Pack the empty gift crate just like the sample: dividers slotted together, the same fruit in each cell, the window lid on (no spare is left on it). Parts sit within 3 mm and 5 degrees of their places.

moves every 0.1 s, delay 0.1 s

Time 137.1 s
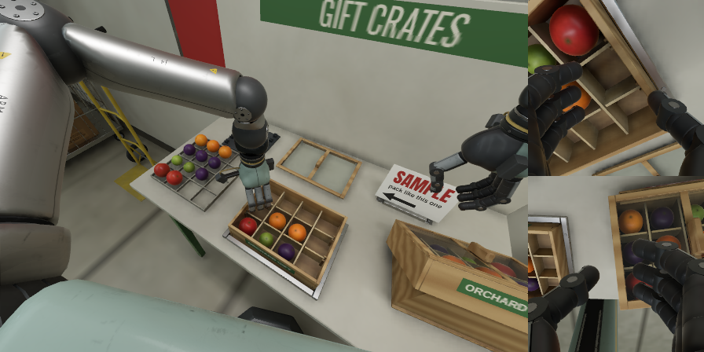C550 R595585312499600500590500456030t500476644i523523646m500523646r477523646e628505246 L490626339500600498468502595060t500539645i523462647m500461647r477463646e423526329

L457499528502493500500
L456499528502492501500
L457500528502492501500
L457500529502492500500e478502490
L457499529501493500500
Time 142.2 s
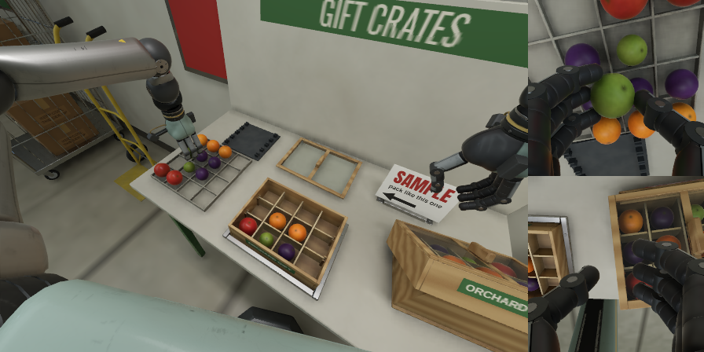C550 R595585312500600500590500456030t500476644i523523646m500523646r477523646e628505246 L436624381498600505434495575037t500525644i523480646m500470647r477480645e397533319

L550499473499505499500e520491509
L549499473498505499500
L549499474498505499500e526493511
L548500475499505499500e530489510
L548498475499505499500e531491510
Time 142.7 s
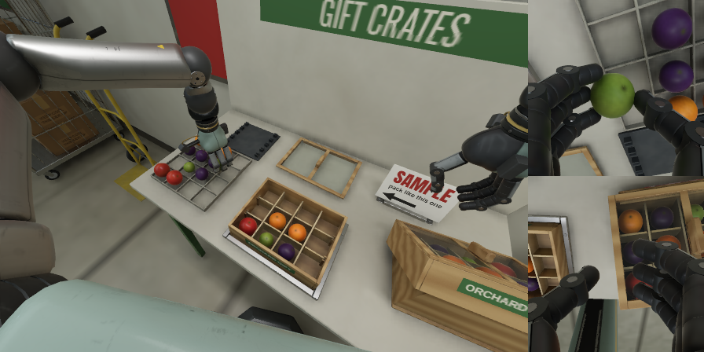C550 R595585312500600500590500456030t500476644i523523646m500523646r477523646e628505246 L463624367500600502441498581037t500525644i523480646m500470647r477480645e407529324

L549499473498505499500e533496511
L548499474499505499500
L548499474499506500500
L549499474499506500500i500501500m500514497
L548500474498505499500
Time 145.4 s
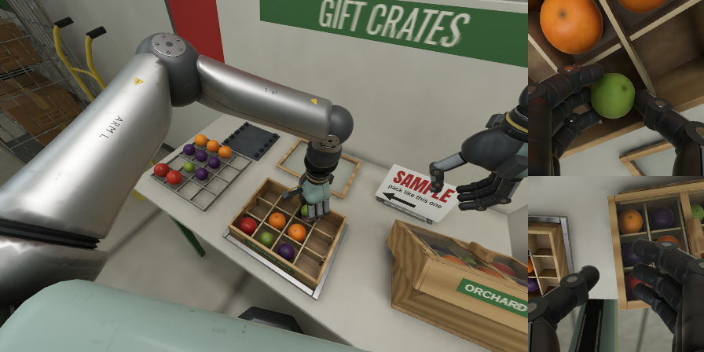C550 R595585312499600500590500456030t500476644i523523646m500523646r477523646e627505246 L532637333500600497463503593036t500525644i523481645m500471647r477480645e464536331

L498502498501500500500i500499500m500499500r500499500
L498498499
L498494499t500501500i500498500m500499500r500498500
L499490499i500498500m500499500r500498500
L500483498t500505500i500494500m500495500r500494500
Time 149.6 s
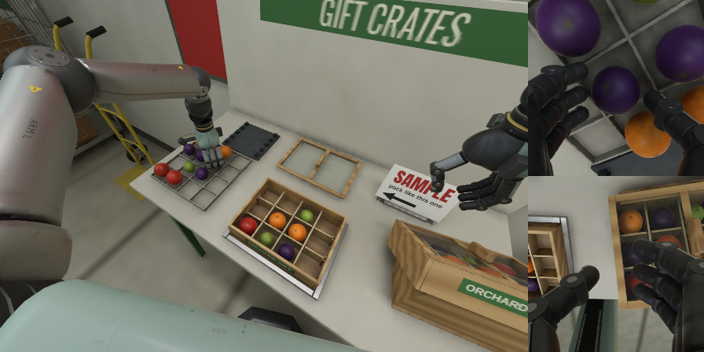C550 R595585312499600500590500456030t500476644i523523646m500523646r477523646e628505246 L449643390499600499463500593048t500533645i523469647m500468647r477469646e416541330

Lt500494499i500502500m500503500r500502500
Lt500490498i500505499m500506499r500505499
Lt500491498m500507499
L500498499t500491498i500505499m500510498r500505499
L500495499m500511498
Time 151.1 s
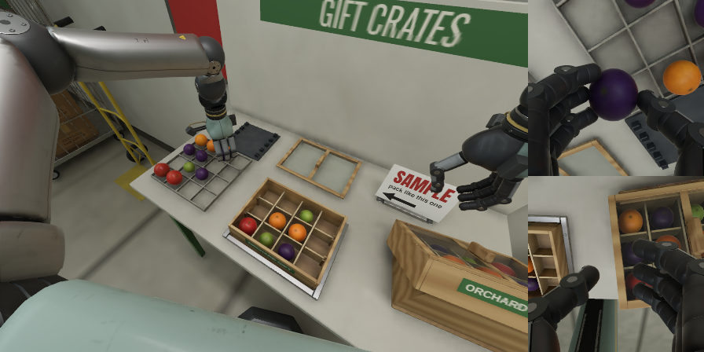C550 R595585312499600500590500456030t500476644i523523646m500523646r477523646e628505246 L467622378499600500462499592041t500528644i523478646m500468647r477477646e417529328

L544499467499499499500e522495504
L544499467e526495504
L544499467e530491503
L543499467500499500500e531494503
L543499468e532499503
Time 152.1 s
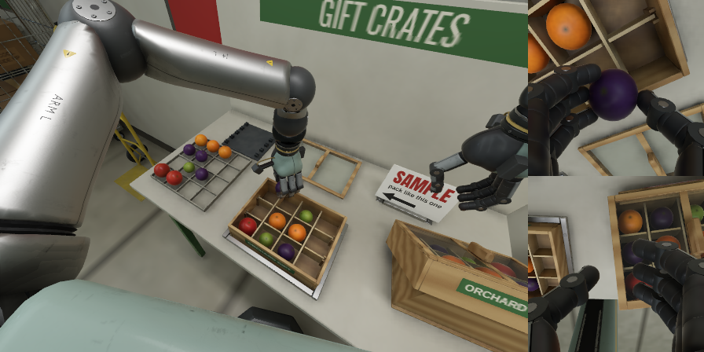C550 R595585312499600500590500456030t500476644i523523646m500523646r477523646e627505246 L515625344499600499458500591041t500528644i523478646m500468647r477477646e448526331

L504527496500499499500
L500521499i500501500m500513498r500502500
L498511499
hold
L499499499
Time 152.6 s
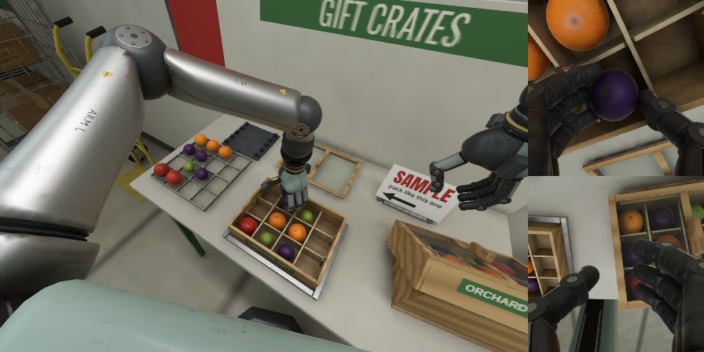C550 R595585312499600500590500456030t500476644i523523646m500523646r477523646e627505246 L519637341500600499458501591041t500528644i523478646m500469647r477477646e452534333

L499499499
hold
hold
L498499499
L498499499
hold
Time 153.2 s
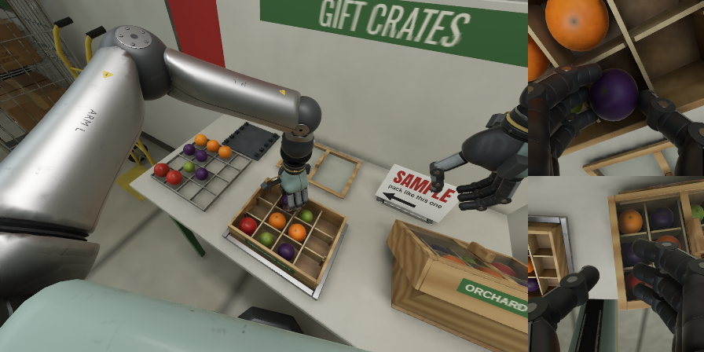C550 R595585312499600500590500456030t500476644i523523646m500523646r477523646e627505246 L518637341500600499458501591041t500528644i523479646m500469647r477477646e452534333

hold
L498501499500500501500t500495500m500506499
L497503498t500501500m500501500r500501500
L498502498i500499500m500499500r500499500
L499499499
L499495499t500500499i500498500m500499500r500498500
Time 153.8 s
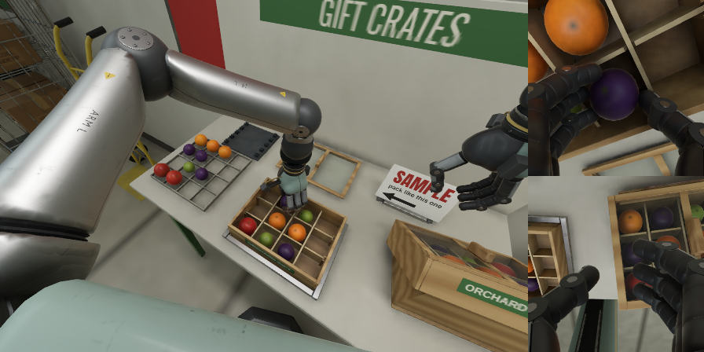C550 R595585312499600500590500456030t500476644i523523646m500523646r477523646e627505246 L518638341499600499458500591045t500530645i523478646m500467648r477477646e452534333

L499490499t500501500i500498500m500499500r500498500
L499482498t500505500i500494500m500496500r500494500
L498477499t500509500i500487500m500493499r500489500
L489477508500502500500t500511500i500486500m500492499r500487500
L478480520501503500500t500508500i500489500m500495499
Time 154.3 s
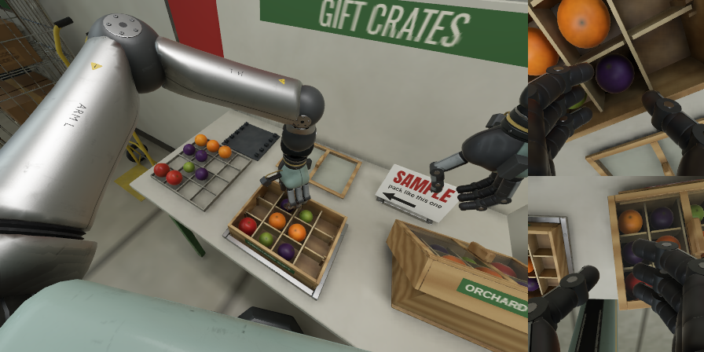C550 R595585312499600500590501456030t500476644i523523646m500523646r477523646e627505246 L517630341499600499458501591054t500535644i523469646m500462647r477469646e451531332

L469488530501503500500i500494501m500499500e478490498
L464496536501504500500t500502501m500501500e477493498
L463500538502504500500
L463500538502504500500m500501500
L463499538502504500500
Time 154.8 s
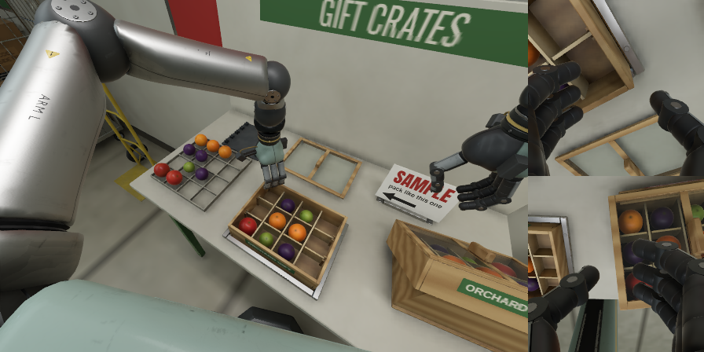C550 R595585312499600500590500456030t500476644i523523646m500523646r477523646e628505246 L500626360499600501465498594063t500541645i523461647m500460647r477462646e439526331

L462499538502504500500
L463499537502504500500
L463500537502504500500
L463500538502504500500
L463499538502504500500
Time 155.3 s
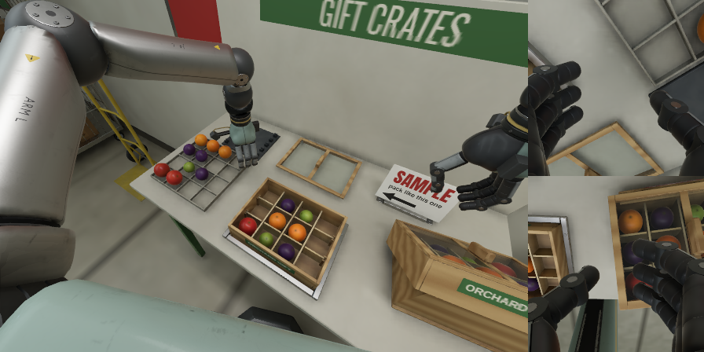C550 R595585312499600500590500456030t500476644i523523646m500523646r477523646e628505246 L480626381500600504472496596063t500541645i523461647m500460647r477461646e430527330

L463499538502503500500
L464501536502503500500
L467505533501504500500e506518506
L471510529501503500500e508525508
L482517517
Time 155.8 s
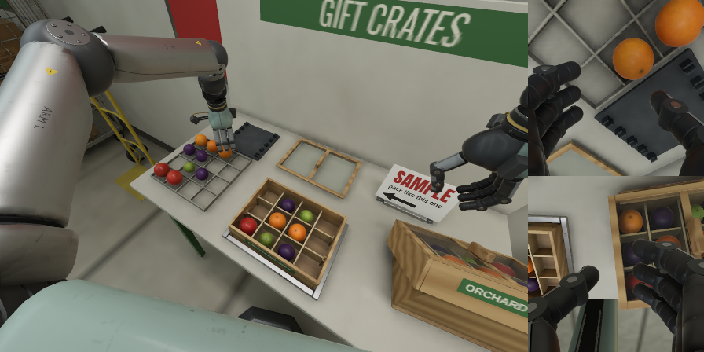C550 R595585312499600500590500456030t500476644i523523646m500523646r477523646e628505246 L461628401500600505479495598063t500541645i523461647m500460647r477461646e429532332

L492518507502501501500
L498511501
hold
hold
hold
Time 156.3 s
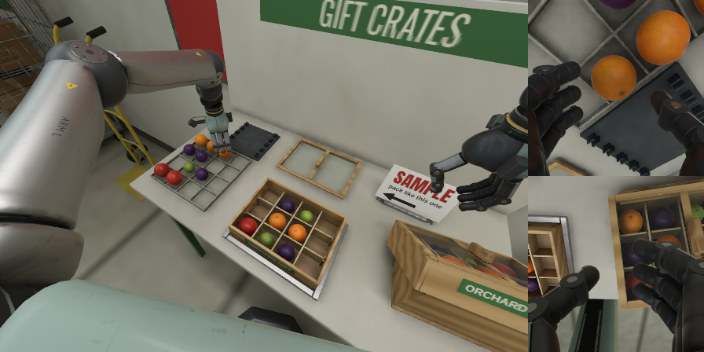C550 R595585312499600500590500456030t500476644i523523646m500523646r477523646e628505246 L458634405499600507481493598063t500541645i523461647m500460647r477461646e430539333

hold
hold
L500499498
hold
L500499498
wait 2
L500513500499499499500t500498500i500502500m500502500r500502501e505516503
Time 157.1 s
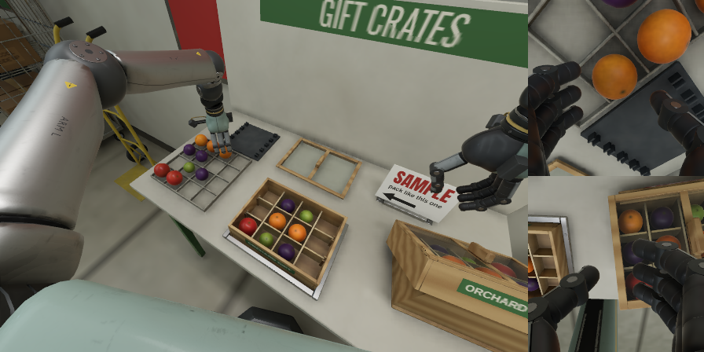C550 R595585312499600500590500456030t500476644i523523646m500523646r477523646e628505246 L458634404499600507481493598063t500541645i523461647m500460647r477461646e430538333

L500526501t500495500i500505500m500505500r500505501e509526505
L499525500t500491500i500509500m500508500r500509501
L500514500t500489500i500511500m500511500r500510500
L500505499t500495500i500505500m500505500r500505500
L499500498t500499500i500501500m500501500
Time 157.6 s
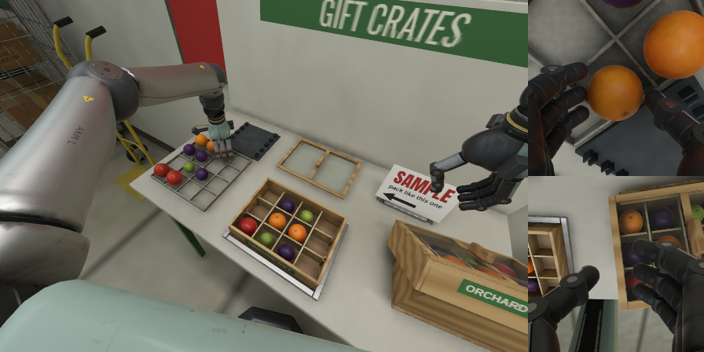C550 R595585312499600500590500456030t500476644i523523646m500523646r477523646e628505245 L458643405500600506480494598050t500534645i523469647m500467647r477469647e432546334

L499500498t500496498i500501499m500503499r500501499
Lt500491498i500503499m500505499r500504499
L500499499t500488497i500505499m500507499r500505499
L500495499
L499487498t500490498i500504499m500511498r500504499
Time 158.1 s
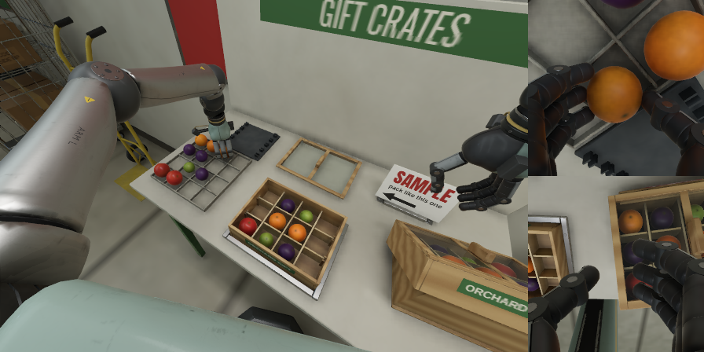C550 R595585312499600500590500456030t500476644i523523646m500523646r477523646e628505246 L458643405500600506480494598047t500531645i523473646m500466647r477473646e431546335

L499476498m500512498r500505499
L500463497t500490498
L504455493m500512498
L514461480501500501500
L525473468502500501500e490476493
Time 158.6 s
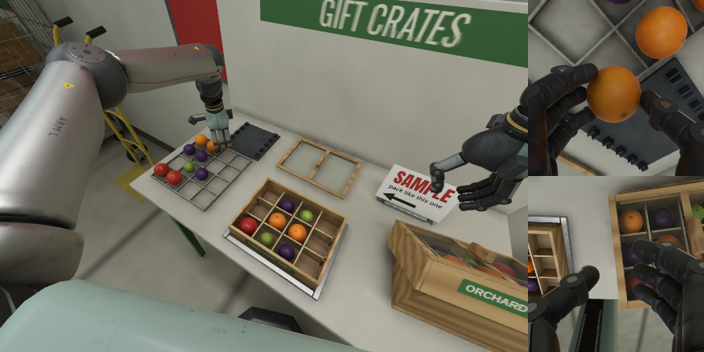C550 R595585312499600500590500456030t500476644i523523646m500523646r477523646e628505246 L459629404500600507480494598046t500530644i523476645m500467647r477475646e429538333

L531486460502500501500
L533495457502500501500
L534499457502500501500
L534500458501500501500
L534499457501500501500e513492500
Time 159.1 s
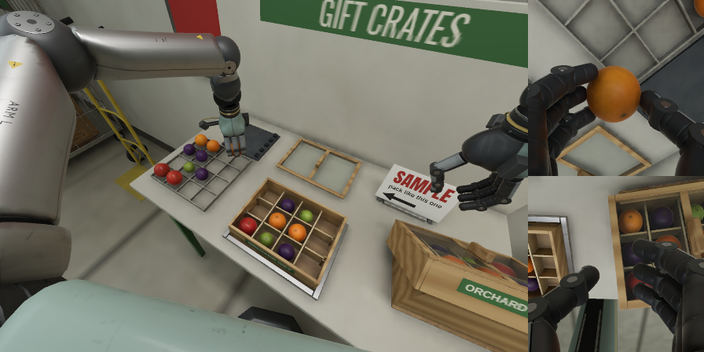C550 R595585312499600500590500456030t500476644i523523646m500523646r477523646e628505246 L476622384498599511480489597046t500530644i523476645m500467647r477475646e423529330

L535499456502500501500e518488500
L535498456502500501500e523484499
L534500457502500500500e526487499
L531504459502500501500e527495501
L529509463e528502503
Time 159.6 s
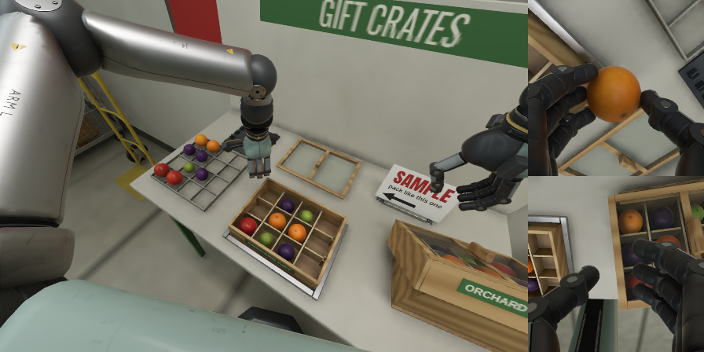C550 R595585312499600500590500456030t500476644i523523646m500523646r477523646e628505246 L495622361496599515480484597046t500530644i523476645m500467647r477475646e433523329

L521518474500500500500
L511527485
L503527493500500500500
L499521498
L499511499
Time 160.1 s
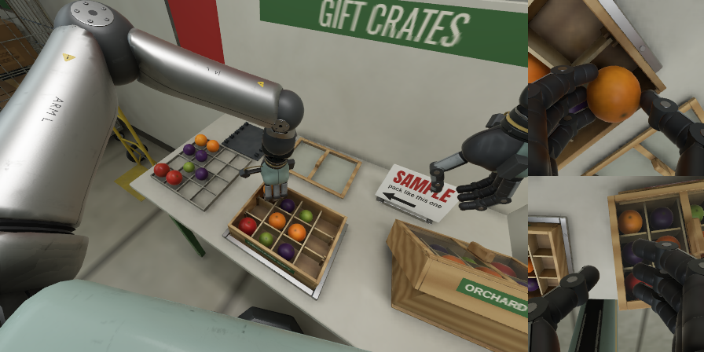C550 R595585312499600500590500456030t500476644i523523646m500523646r477523646e627505246 L505633349495598517480483596046t500530644i523476645m500467647r477475646e444528332

L499502499
hold
hold
hold
hold
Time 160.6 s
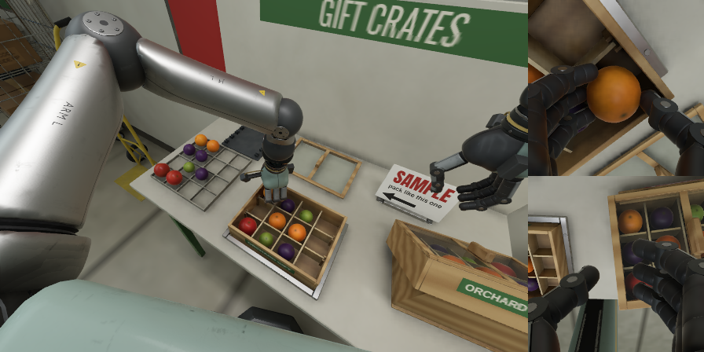C550 R595585312499600500590500456030t500476644i523523646m500523646r477523646e627505246 L505636349495598517480483596046t500530644i523476645m500467647r477475646e444530332

hold
L498499500
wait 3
L499503498500500499500t500495499i500501500m500506499r500502499
L498505497t500499500i500501500m500501500r500501500
Lt500501500i500499500m500499500r500499500
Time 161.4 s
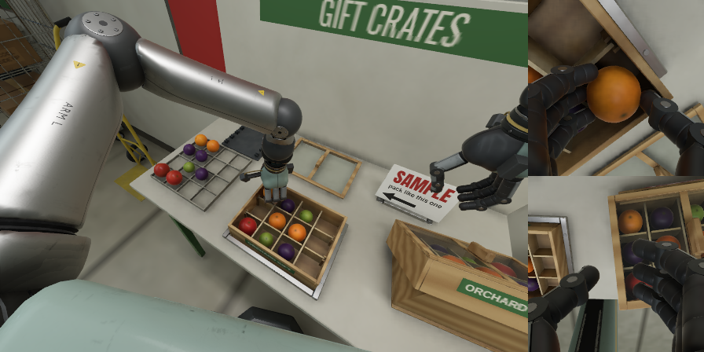C550 R595585312499600500590500456030t500476644i523523646m500523646r477523646e627505246 L504636349495598517480483596046t500530644i523476645m500466647r477475646e444530333

L499498499r500499500
L499495499t500501500i500498500m500499500r500498500
L499490498i500498500m500498500r500498500
L498482497t500505500i500493500m500495500r500494500
L495477498500501500500t500507500i500489501m500494500r500490500
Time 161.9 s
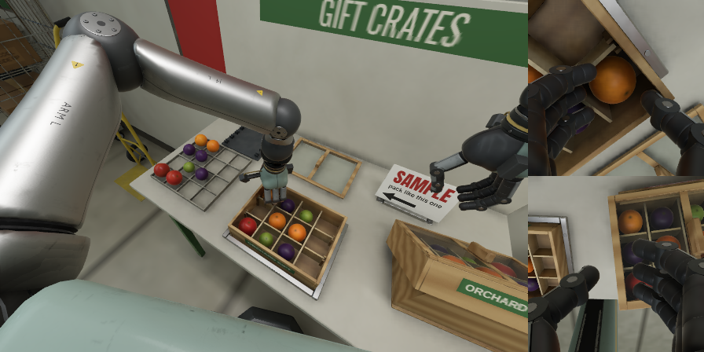C550 R595585312499600500590500456030t500476644i523523646m500523646r477523646e627505246 L504635349496599517480483596050t500532645i523474645m500465647r477473646e443530332

L479480506499503500500m500496499
L462488514497504499500m500499500e462492494
L452494520496505499500i500497500m500502499
L449498522496506500500m500502500
L448499523496506500500m500502500
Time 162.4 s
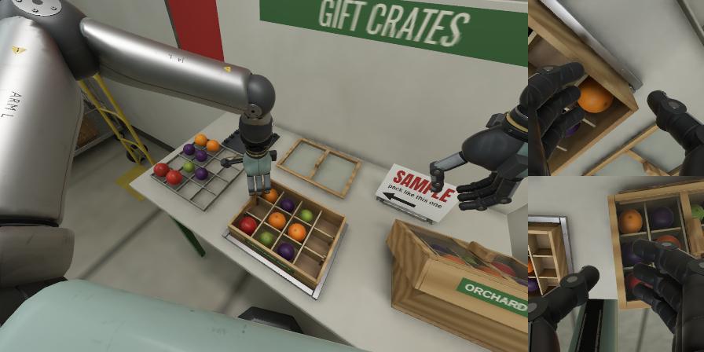C550 R595584312499600500590501456030t500476644i523523646m500523646r477523646e627505246 L491627354497599513485487598060t500538645i523464646m500460647r477463646e428524329

L449499522497506500500
L450499521497506500500e468501489
L449499522496506500500e475501490
L449499522496506500500e478502490
L449501522497505500500e482504492
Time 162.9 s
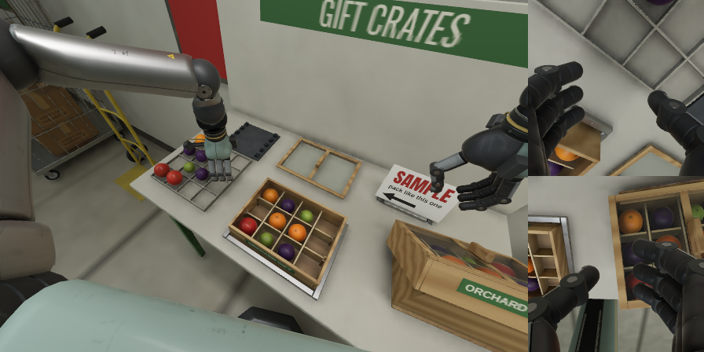C550 R595585312499600500590500456030t500476644i523523646m500523646r477523646e628505246 L463627366499600506497494600059t500539645i523463646m500462647r477463646e408526323

L453505520497505501500e488507496
L460510517497505501500e491515500
L474516510e495518503
L489518504500501500500
L497511500
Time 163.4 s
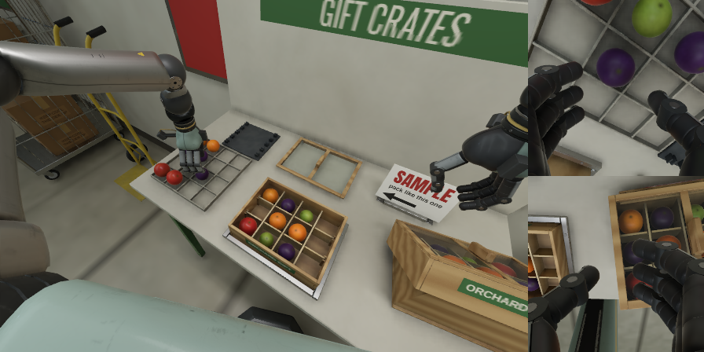C550 R595584312500600500590500456030t500476644i523523646m500523646r477523646e628505246 L441631375499600500506500600059t500539645i523463646m500462647r477463646e400531321

hold
hold
hold
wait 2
L501499499
hold
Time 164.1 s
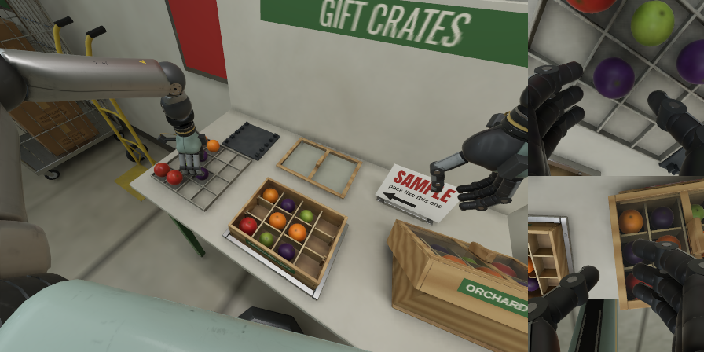C550 R595584312500600500590500456030t500476644i523523646m500523646r477523646e628505246 L440634376499600500506500600059t500539645i523463646m500462647r477463646e400533321

L501499499
hold
hold
hold
L499513498t500497500i500503500m500504500r500503500
L499526498t500493500i500507500m500507500r500507500e501521506
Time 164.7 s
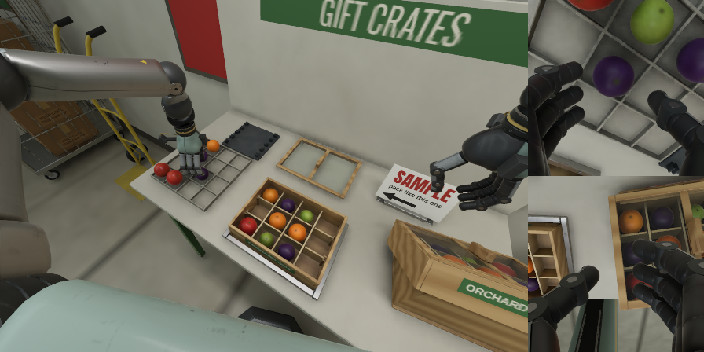C550 R595584312500600500590500456030t500476644i523523646m500523646r477523646e628505246 L440634376499600500506500600059t500539645i523463646m500462647r477463646e400533321

L499524498t500490500i500510500m500510500r500510500e502521506
L499514499t500496500i500503500m500503500r500502500e503511504
L500505499500500500500t500496499i500501500m500502499r500501500e503506503
L500501498t500494499i500501500m500503499r500501500e504503503
Lt500490498i500504499m500506499r500504499
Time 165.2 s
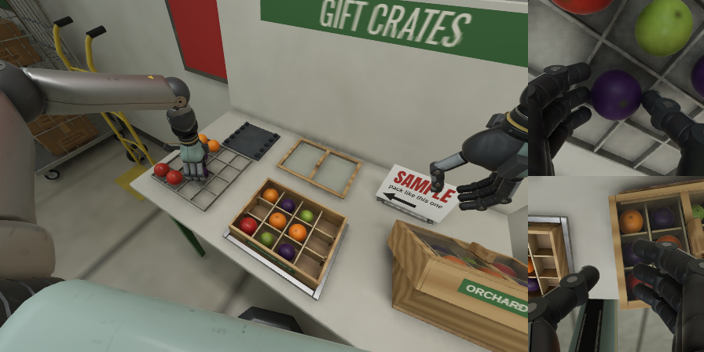C550 R595585312500600500590500456030t500476644i523523646m500523646r477523646e628505246 L440644376499600500506500600046t500532645i523469646m500469647r477469646e400540323

hold
L500498499t500490498i500505499m500508499r500505499
L500495499i500504500m500510499r500504500
L500487499m500511498
L500478499i500503500m500512498r500503500
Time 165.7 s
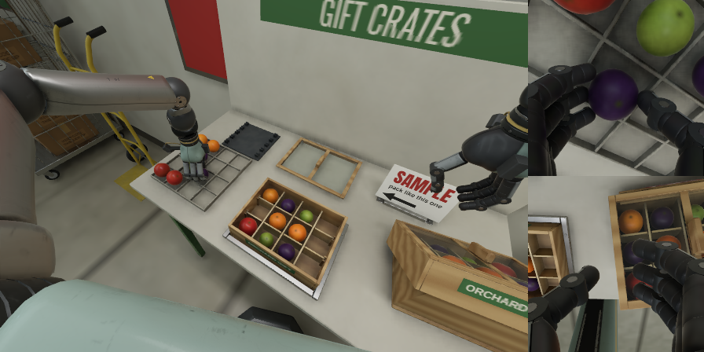C550 R595585312500600500590500456030t500476644i523523646m500523646r477523646e628505246 L440644375499600500506501600042t500528644i523475645m500468647r477475645e400540323

L501465498t500492499m500513498
L504457495r500503500e502476495
L516462487t500491498i500501500e506477497
L529471478e509483500
L538484472t500490497i500502500m500513497r500502500
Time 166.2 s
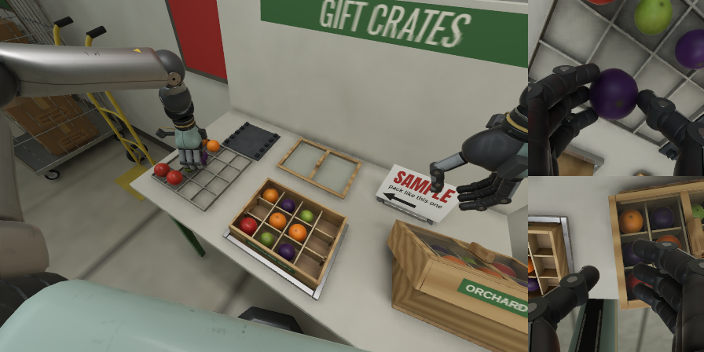C550 R595585312500600500590500456030t500476644i523523646m500523646r477523646e628505246 L444626373499600500506500600041t500528645i523477646m500469647r477477646e399530320

L542495470
L543500469
L543500468
L542499468e525492509
L542499468e529490509
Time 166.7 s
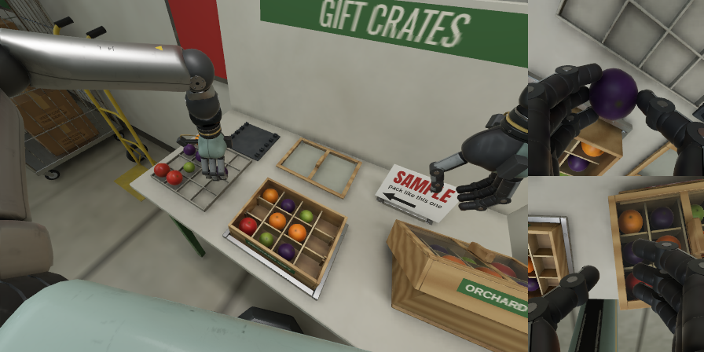C550 R595585312500600500590500456030t500476644i523523646m500523646r477523646e628505246 L466623358499600500506500600041t500527644i523479645m500469647r477477646e406528323

L542499468e531495510
L542500469e531499510
L539505471e532502510
L533511475
L522520483
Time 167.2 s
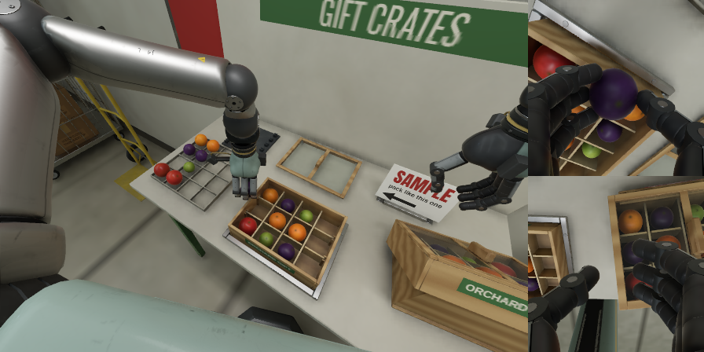C550 R595585312499600500590500456030t500476644i523523646m500523646r477523646e627505246 L489623341499600500506500600041t500527644i523479645m500469647r477477646e423525328

L511527491
L504526496
L499520498
L498511499
hold
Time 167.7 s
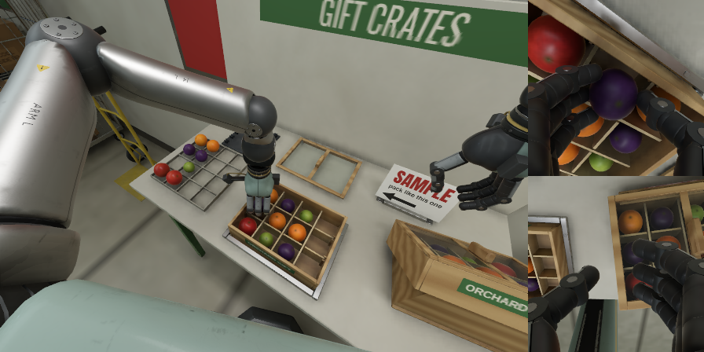C550 R595585312499600500590500456030t500476644i523523646m500523646r477523646e627505246 L495636336498600500506500600041t500527644i523479645m500469647r477477646e430532332

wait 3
L499499499
hold
L498499499
hold
hold
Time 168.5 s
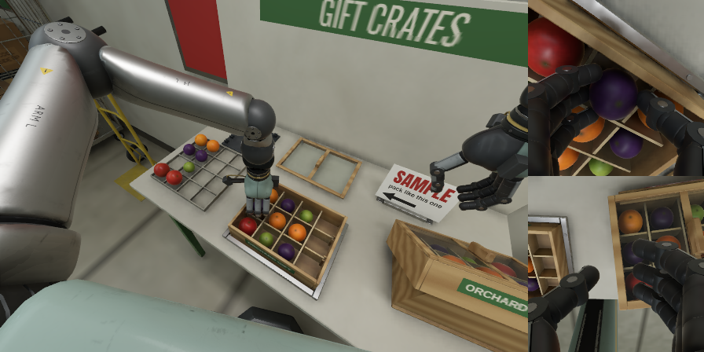C550 R595585312499600500590500456030t500476644i523523646m500523646r477523646e627505246 L495637336499600500506500600041t500527644i523479645m500469647r477477646e430533332

hold
L499502499t500495499m500507499
L498504498500499500500t500499500m500501500r500501500
Lt500501500i500499500m500499500r500499500
L498498499
L499494499t500501500i500498500m500499500r500498500
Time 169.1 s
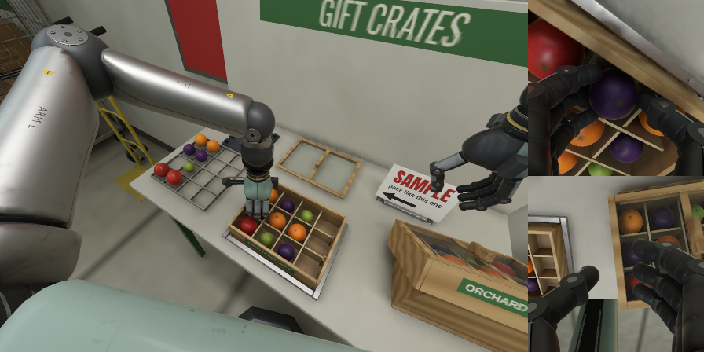C550 R595585312499600500590500456030t500476644i523523646m500523646r477523646e628505246 L495638336499600500505500600044t500529645i523479645m500467648r477477646e430534332

L499490499t500501500i500498500r500498500
L499483498t500505500i500491500m500496499r500492500
L497478499t500509500i500487501m500493499r500489500e496485495
L487479509500502500500t500509500i500487501r500489500
L476483521500503500500m500497500
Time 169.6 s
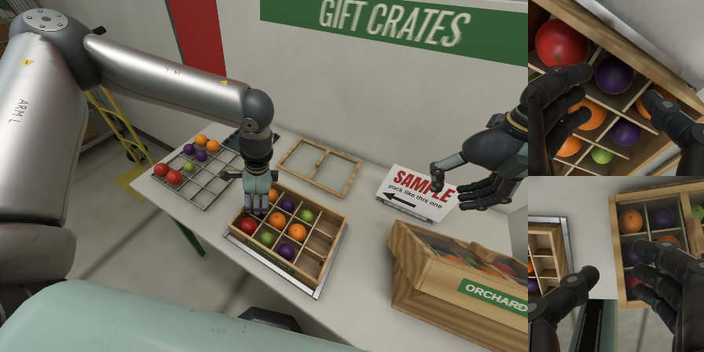C550 R595585312499600500590500456030t500476644i523523646m500523646r477523646e627505246 L494630337499600500506500600053t500534645i523469646m500463647r477468646e428529331

L468490531500504500500
L464497537500504500500m500502500
L463499539500504500500
L464499539500505500500e484500495
L464499537501505500500e489500496
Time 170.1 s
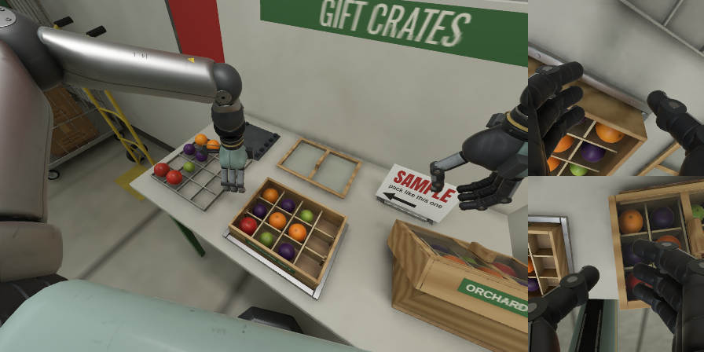C550 R595584312499600500590500456030t500476644i523523646m500523646r477523646e628505246 L476627355499600499513501599058t500538645i523463647m500462647r477463646e416527327

L464499537501504500500e492500497
L463500538501504500500
L464500539500505500500
L464500538500505500500
L464499538501504501500
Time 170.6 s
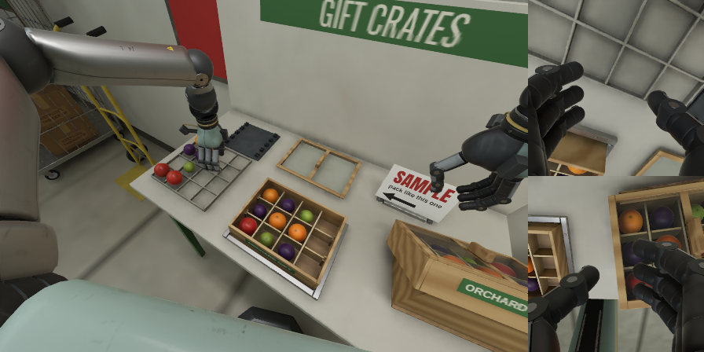C550 R595585312500600500590500456030t500476644i523523646m500523646r477523646e628505246 L457627377500600499522501597058t500538645i523463647m500463647r477463646e411528325

L464499537501504501500
L465500537501505500500
L469505533501504500500e515516510
L473512528501503500500
L483517517500502500500
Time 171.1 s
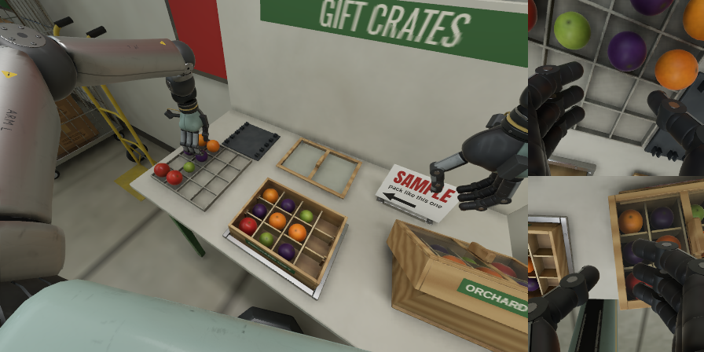C550 R595585312500600500590500456030t500476644i523523646m500523646r477523646e628505246 L438629397499600499530501595058t500538645i523463647m500463647r477463646e415532328

L493516507
L498510501
hold
hold
hold
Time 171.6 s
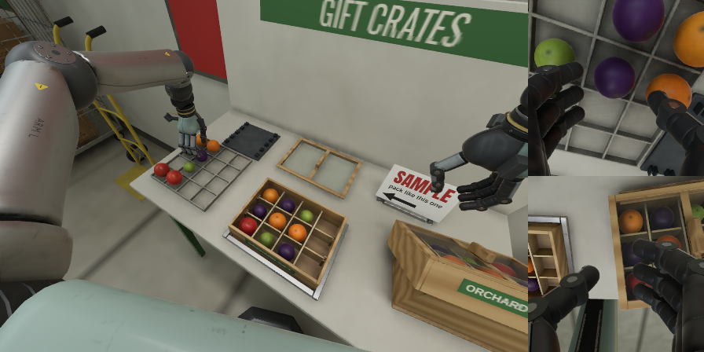C550 R595584312500600500590500456030t500476644i523523646m500523646r477523646e628505246 L435634400499600499531501595058t500538645i523463647m500463647r477463646e419538331

hold
hold
hold
L501499498
hold
hold
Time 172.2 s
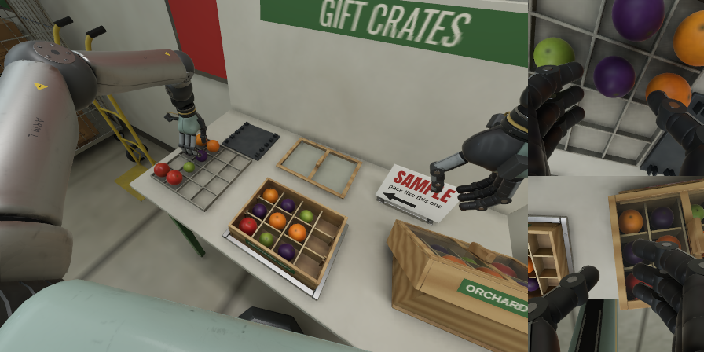C550 R595585312500600500590500456030t500476644i523523646m500523646r477523646e628505246 L435634400499600499531501595058t500538645i523463647m500463647r477463646e419538331

hold
L500513498501501500500t500497500i500503500m500504500r500503500e501514503
L499526498t500493500i500507500m500507500r500507500e500526504
L498525498t500490500i500510500m500510500r500510500
L499514499t500499500i500501500m500501500r500500501
L501505498t500496499i500502499m500502499r500501500
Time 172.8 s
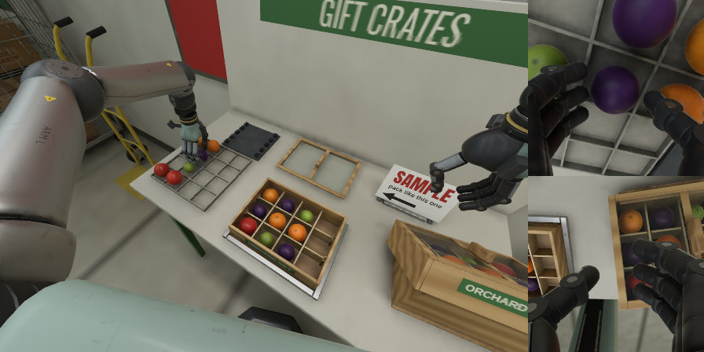C550 R595585312500600500590500456030t500476644i523523646m500523646r477523646e628505246 L435643400499600500532500595047t500533645i523469647m500469647r477469646e418545331

Lt500493498i500502499m500504499r500502499
L500500498t500489498i500505499m500506499r500505499
L499499499
L499498499t500491499i500504500m500509499r500504500
L500495499i500504500m500511499r500504500
